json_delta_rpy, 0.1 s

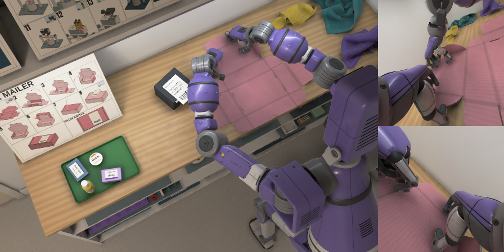R 745 -38 -1, -1 0 -100, 97 25 -1, 30, tips 16 16 107, 16 77 107, 6 44 74, -11 40 66. L 684 98 21, 5 -7 -100, -61 79 -8, 32, tips 14 -13 108, 16 -78 108, 6 -44 74, -10 -40 67. Base. Camera 43 575 1367, 32 -18 -93, -47 -89 1

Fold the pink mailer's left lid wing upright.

{"right": {"position": {"x": 0.3, "y": -0.5, "z": 0.0}, "grip": 0.35}, "left": {"position": {"x": -0.1, "y": -4.3, "z": 2.6}, "grip": 0.15}}
